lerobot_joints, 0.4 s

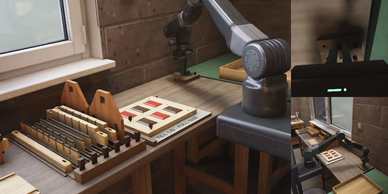R joints 23 70 45 0 65 -23, 673 -330 838, 0 0 -100, 0 -100 0, 11. Torso joints 484. Base. Camera -434 1043 1359, 67 -66 -35, -71 -70 -6
{"j1.pos": 23.0, "j2.pos": 69.7, "j3.pos": 45.3, "j4.pos": 0.2, "j5.pos": 65.0, "j6.pos": -22.8, "grip.pos": 10, "t1.pos": 484.1, "forward.pos": 0.0, "left.pos": 0.0, "turn_left.pos": 0.0}

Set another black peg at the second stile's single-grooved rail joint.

{"j1.pos": 20.6, "j2.pos": 61.8, "j3.pos": 51.9, "j4.pos": 0.2, "j5.pos": 66.3, "j6.pos": -20.4, "grip.pos": 0, "t1.pos": 484.1, "forward.pos": 0.0, "left.pos": 0.0, "turn_left.pos": 0.0}
